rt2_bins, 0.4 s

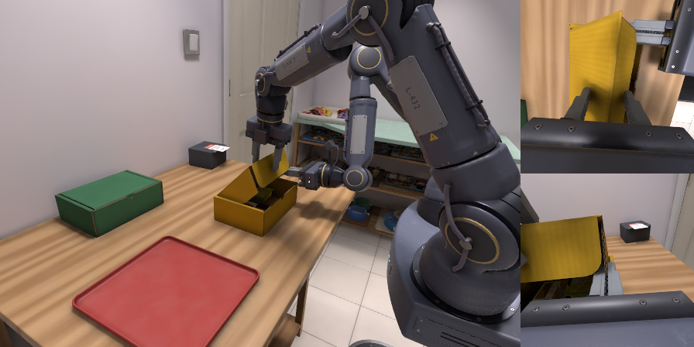R 519 -100 889, 99 -3 -13, -3 -100 -2, 2. L 530 0 942, 11 -14 -98, -99 0 -11, 51. Base. Camera 190 683 1226, 43 -82 -38, -88 -48 4

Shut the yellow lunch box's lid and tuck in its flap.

0 128 128 128 128 128 128 213 128 128 128 128 128 128 137 128 128 128
